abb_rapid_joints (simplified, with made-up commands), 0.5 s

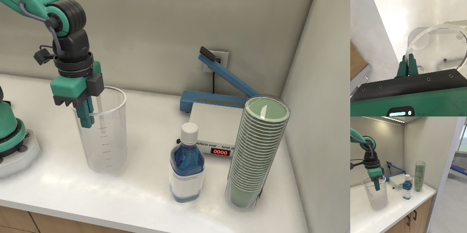R joints 6 -6 124 63 -5, 304 -31 211, 0 0 -100, 1 100 0, 4. Camera 566 -431 553, -13 79 -59, 98 18 3
MoveAbsJ [5.7,-6.4,123.8,62.8,-5.1], v10, fine, tool0;
g_MoveTo 3.8;

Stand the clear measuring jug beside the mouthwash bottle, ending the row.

MoveAbsJ [10.3,3.6,117.7,58.9,-10.2], v150, fine, tool0;
g_MoveTo 0.0;
